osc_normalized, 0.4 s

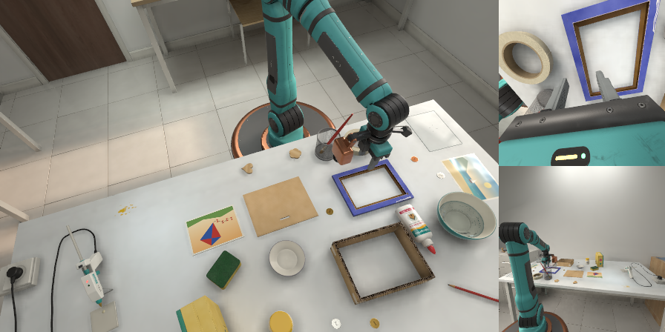R 463 223 77, -1 0 -100, 98 22 -1, 52. Base. Camera 998 -122 890, -56 -5 -82, 5 99 -10

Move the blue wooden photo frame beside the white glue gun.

[0.000, -0.006, -0.072, 0.000, 0.000, 0.000, 0.06, 0.000, 0.000, 0.000]
